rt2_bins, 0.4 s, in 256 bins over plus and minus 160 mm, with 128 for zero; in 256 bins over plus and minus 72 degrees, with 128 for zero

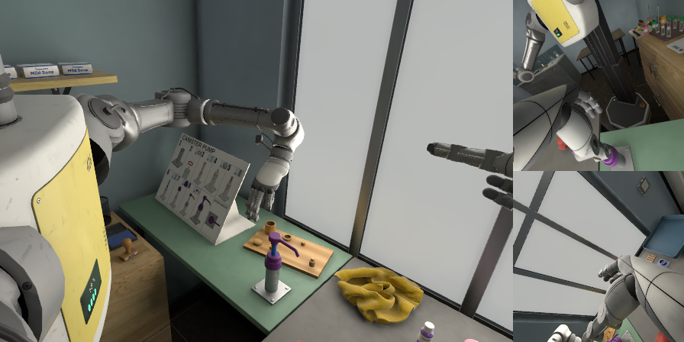R 606 -79 1451, -4 100 -9, 91 -1 -41, 104, tips 9 -10 133, 25 112 135, 7 113 135, -11 113 131. L 464 374 1126, -7 4 -100, 63 78 -1, 61, tips 12 -13 134, 26 -90 135, 7 -90 135, -11 -43 71. Base. Camera 238 -372 1598, 25 88 -41, 97 -26 4

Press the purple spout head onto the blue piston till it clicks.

0 128 128 128 128 128 128 0 128 128 128 128 128 128 128 128 128 128 128 128 107 146 152 132 131 153 105 128 128 128 128 128 128 128 128 128 128 128 128 128 128 128
